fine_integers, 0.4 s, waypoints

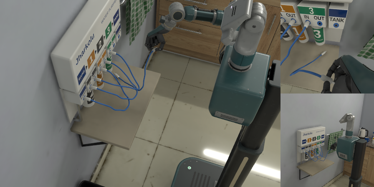R 433 -278 197, -20 54 -82, 95 -12 -30, 1, tips 18 35 105, 19 57 107, 7 45 63, -10 43 56, -22 42 51. Camera 102 870 1436, 20 -57 -80, -94 -34 1
43346,-27847,19688,-19868,-16071,-2580,83,1775,3495,10501,1880,5682,10697,669,4473,6270,-1003,4321,5579,-2195,4174,5050

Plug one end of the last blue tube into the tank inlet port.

40055,-29072,27933,-15431,-13090,-2838,43,2091,5562,9329,2359,3579,9398,671,4425,6295,-1034,4262,5604,-2126,4083,5123
